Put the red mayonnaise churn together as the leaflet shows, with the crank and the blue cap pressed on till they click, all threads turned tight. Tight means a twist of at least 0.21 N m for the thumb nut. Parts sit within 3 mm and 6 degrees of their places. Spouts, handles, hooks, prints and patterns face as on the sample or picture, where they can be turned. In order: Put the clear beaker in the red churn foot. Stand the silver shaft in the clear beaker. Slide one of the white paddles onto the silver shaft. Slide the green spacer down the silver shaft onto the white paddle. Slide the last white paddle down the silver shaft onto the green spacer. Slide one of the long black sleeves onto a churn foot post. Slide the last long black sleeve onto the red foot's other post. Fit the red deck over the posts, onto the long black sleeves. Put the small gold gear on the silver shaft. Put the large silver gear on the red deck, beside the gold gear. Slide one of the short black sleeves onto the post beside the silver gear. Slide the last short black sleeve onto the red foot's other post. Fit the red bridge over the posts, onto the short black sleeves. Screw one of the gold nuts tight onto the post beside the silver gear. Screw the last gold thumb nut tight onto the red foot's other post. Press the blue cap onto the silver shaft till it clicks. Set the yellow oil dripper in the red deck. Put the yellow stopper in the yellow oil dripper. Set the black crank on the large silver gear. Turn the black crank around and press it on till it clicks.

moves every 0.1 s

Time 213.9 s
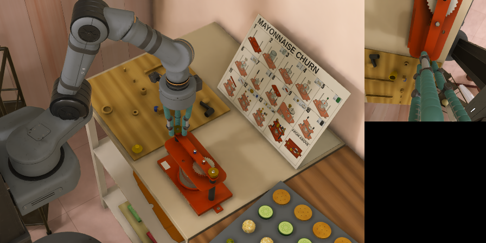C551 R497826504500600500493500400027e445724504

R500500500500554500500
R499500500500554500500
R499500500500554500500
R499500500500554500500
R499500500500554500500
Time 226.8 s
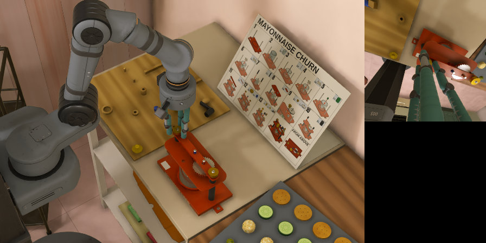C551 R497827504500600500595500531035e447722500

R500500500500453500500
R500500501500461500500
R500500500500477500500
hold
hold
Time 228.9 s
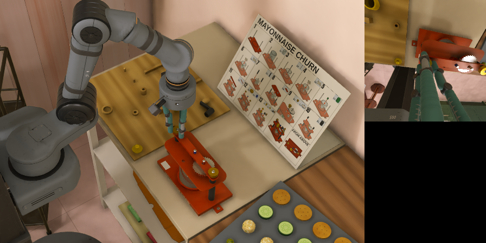C551 R497827504500600499599500487027e446722501

R500500500500554500500
R500500500500554500500
R500500500500554500500
R500500500500554500500
R500500500500554500500
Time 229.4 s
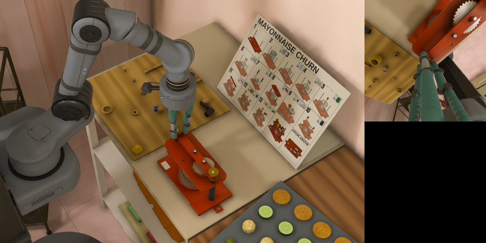C551 R497827504500600499542499409027e446723503

R499500500500555500500
R499500500500554500500
R499500500500554500500
R499500500500554500500
R499500501500554500500
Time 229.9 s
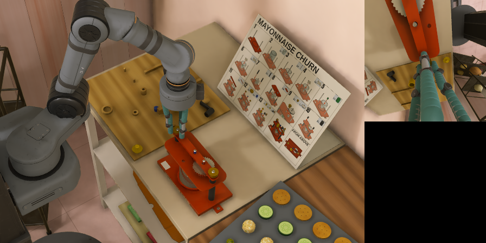C551 R497827504500600500445500416027e446724505

R499500501500554500500
R499500501500554500500
R500500501500554500500
R500500501500555500500
R500500501499554500500
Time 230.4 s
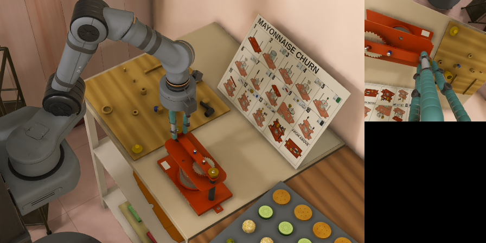C551 R497827504500600500400500502027e445725506

R500500501499554500500
R500500501500554500500e497505504
R500500501500555500500
R500500501500554500500
R500500501500553500500
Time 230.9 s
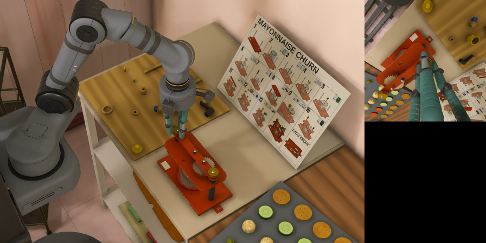C551 R497827504500600500448500586027e444727508

R500500501500547500500
R500500501500539500500
R500500501500523500500
R500500501500508500500
hold
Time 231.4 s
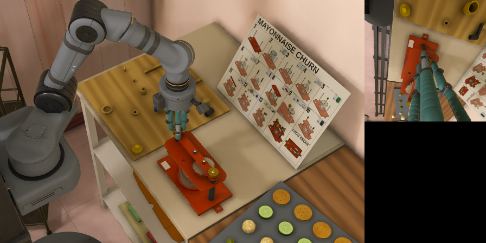C551 R497827504500600500493500600027e444727508

hold
R500500500500500500510
R500500500500500500508
hold
hold
R501500500
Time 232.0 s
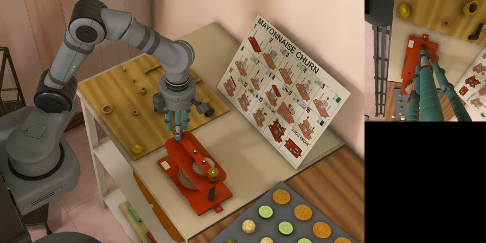C551 R497827504500600500493500600035e444727508

hold
hold
hold
R500500500500484500500
R500500500500467500500
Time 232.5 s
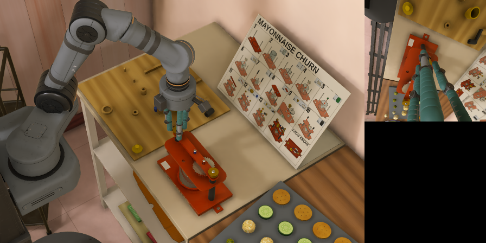C551 R497827504500600500477500597035e444727508

R500500500500456500500
R500500500500450500500
R499500499500447500500
R500500499500446500500
R500500500500446500500
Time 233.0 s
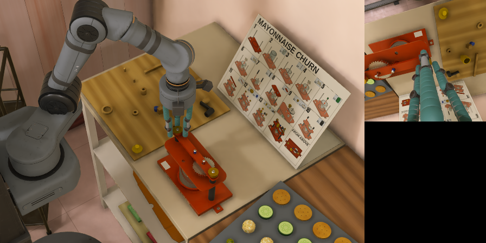C551 R497827504500600499407500538035e444726507

R500500500500446500500
R500500500500446500500
R500500500500446500500
R500500500500446500500
R500500500500446500500
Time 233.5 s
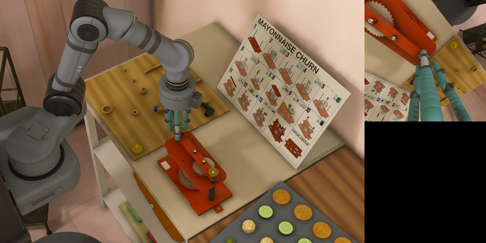C551 R497827504500600499419500441035e445725506

R501500500500446500500
R500500500500446501500
R500500500500446501500
R500500500500446500500
R500500500501447500500
